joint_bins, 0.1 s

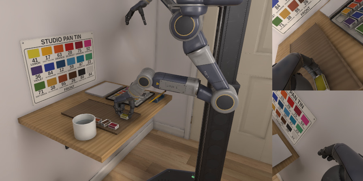R joints 92 88 -45 111 93 -98 18, 366 -383 409, 0 0 -100, 100 0 0, 96, tips 15 -12 123, 21 106 124, 4 106 125, -13 107 122, -28 104 102. L joints -8 -28 1 124 10 -58 -16, 322 138 32, 2 -1 -100, -93 36 -2, 34, tips 15 -22 124, 23 -71 126, 6 -71 125, -10 -40 61, -21 -40 55. Torso joints 674. Base. Camera 117 965 495, 17 -91 -37, -98 -18 0

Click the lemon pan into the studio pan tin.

128 128 128 128 128 128 128 255 128 128 128 128 128 128 128 128 128 128 128 128 128 128 128 128 133 124 132 123 120 134 52 128 128 128 128 128 128 128 128 128 128 128 128 128 128 127 128 128 128 128
